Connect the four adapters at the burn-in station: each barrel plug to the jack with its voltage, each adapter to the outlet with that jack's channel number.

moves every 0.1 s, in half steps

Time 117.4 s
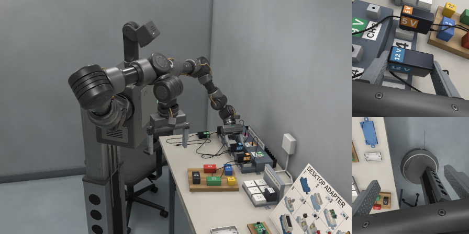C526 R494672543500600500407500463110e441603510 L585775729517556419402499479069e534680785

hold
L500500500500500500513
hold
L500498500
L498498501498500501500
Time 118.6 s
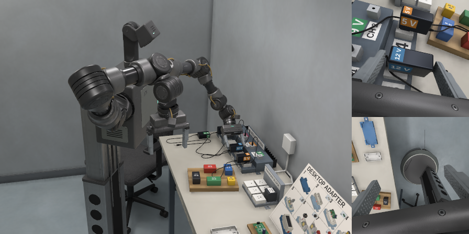C526 R494672543500600500407500463110e441603510 L585775729517556419402499479082e534681785

L497468513507498502500
L492442525516496504492
L479442530519488510500
L468466527521478517485
L465486524522472519500
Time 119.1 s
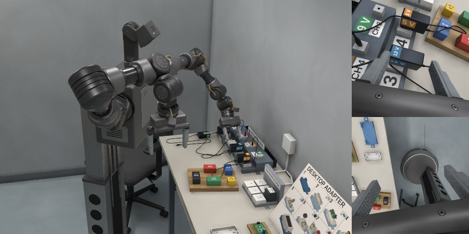C526 R494673543500600500407500463110e441603510 L582766734519566427405495471067e525670792

L468496521522470521494
L470502518522470521500
L468502519520468520493
L468502519520468520500
L466500519520468520494
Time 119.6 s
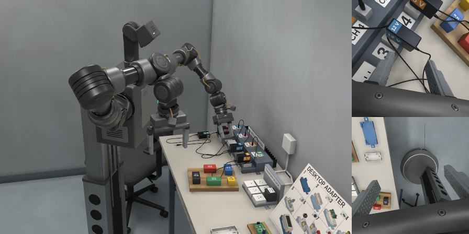C526 R494673543500600500407500463110e441603510 L573766739523581447418487444054e516665797

L468500519522470519500
L468500521522470519493
L468502519520470522500
L466502519520470522493
L466500519520470520500
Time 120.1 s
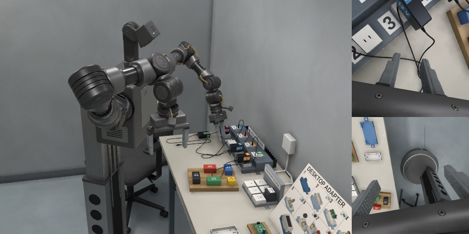C526 R494672543500600500407500463110e441603510 L565766744519593468439486422034e513664798

L464500520520470520494
L461500518520470522500
L459502519520470522495
L458504521519470524500
L452508523517470527496
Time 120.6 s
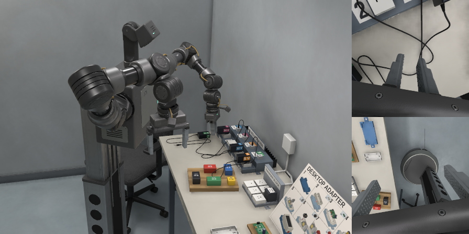C526 R494672543500600500407500463110e441603510 L555766749508599488463492407023e516664797

L448512524516472529500
L444516525512474532500
L442518525509476533500
L439522526507476535500
L439524526505478536500
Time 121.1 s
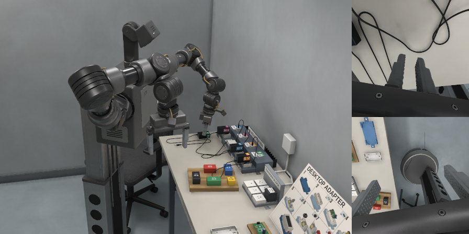C526 R494672543500600500407500463110e441603510 L541770755482598497487495401019e522666794

L438526524503478536497
L436528525501480537497
L436528525499480537500e524514488
L438528524499480537500e530516482
L440526524499480537500
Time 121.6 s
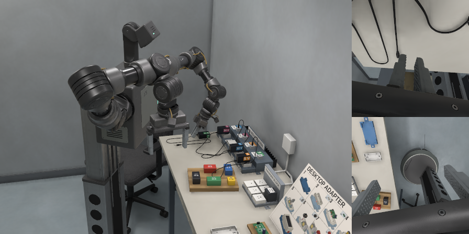C526 R494673543500600500407500463110e441603510 L526777761452588492507495400016e527670791

L438526524501480537500
L443524521500482533500
L455518516499486527500
L464514513499490521500
L481508507501494512500
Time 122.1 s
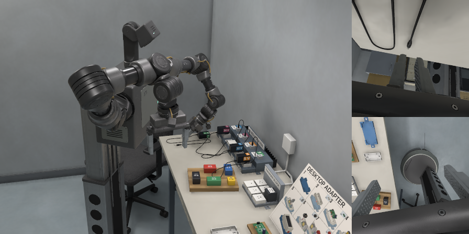C526 R494672543500600500407500463110e441603510 L513783766433572484522499402016e533677786

hold
L500500500
hold
hold
L487514499
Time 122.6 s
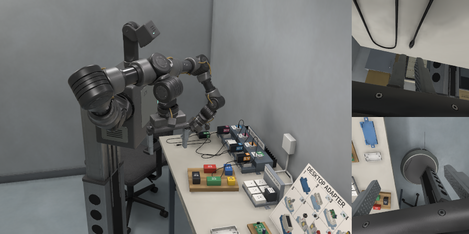C526 R494672543500600500407500463110e441603510 L512783767431571484523500403016e533678786

L476530496
L471538493
L478536493
L484528496
L491522498
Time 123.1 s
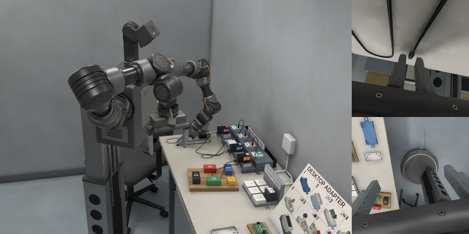C526 R494672543500600500407500463110e441603510 L506791765431571484523500403016e534683784

L496514499
L499508498
L500504500
L500504500
hold
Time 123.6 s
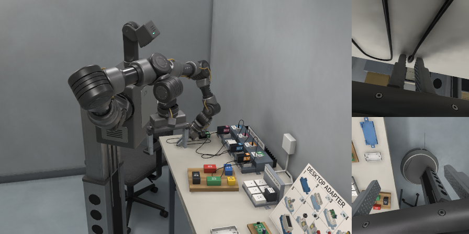C526 R494673543500600500407500463110e441603510 L506793765431571484523500403016e534684783

hold
L500504500500502500484
hold
hold
hold
hold
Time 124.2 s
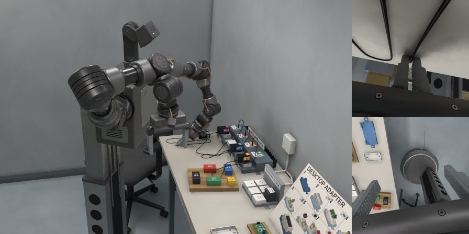C526 R494673543500600500407500463110e441603509 L506793765431570484522500402008e535684783

hold
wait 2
L518476499501500489500
L541448498503500481500
L564432483505502470500
L582434464507504463500
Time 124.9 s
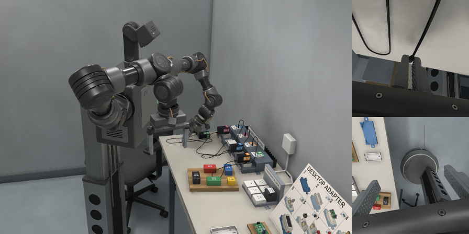C526 R494672544500600500407500463110e441603510 L515783763442581487521499402008e529676789

L594442449508504461500
L601452443506504459500
L602458440506506459500
L603460442506506459500
L604462440506504459500
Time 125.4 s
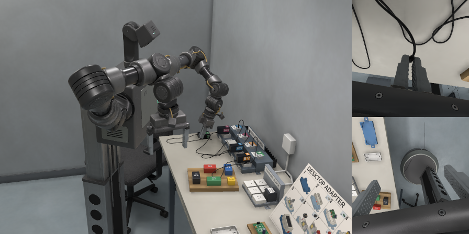C526 R494672543500600500407500463110e441603510 L541771749474596494516498401008e527669791

L602464440505502457500
L602468438504502458500
L604472438501500456500
L606478439499500457500
L606484439497498457500e535502476
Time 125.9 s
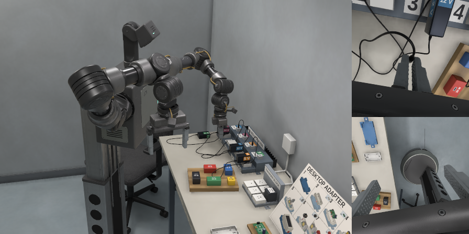C526 R494673543500600500407500463110e441603510 L567764734510599496514495401008e534669786

L603488442495496458500
L603492442493496456500
L599496445491496459500
L599498445491496459500
L599498445491494457500e525524475
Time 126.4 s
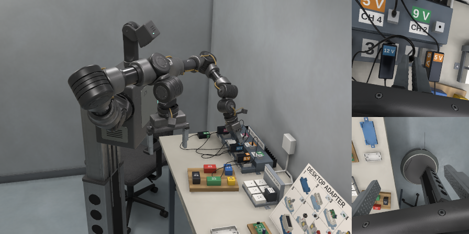C526 R494672543500600500407500463110e441603510 L592763719545589491514483402008e542672780

L599498445491494457500e525528471
L594502449491494459500e522536472
L584512456492496461500e517544471
L558528470496496468500
L532540488498496478500
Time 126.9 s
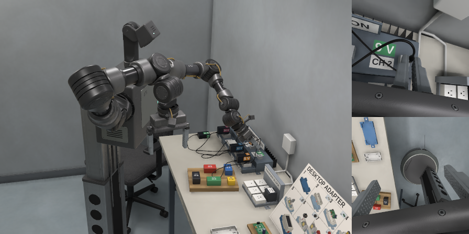C526 R494673543500600500407500463110e441603510 L612766708570571489512473404008e548681772

L510532497501498487500
hold
hold
hold
hold
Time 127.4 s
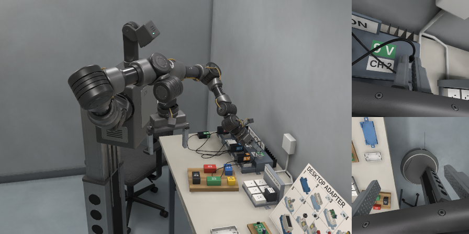C526 R494673543500600500407500463110e441603510 L613769708573568490512473404008e548685771

L499506502
L499510502
L499512502
L501510502
L501506502
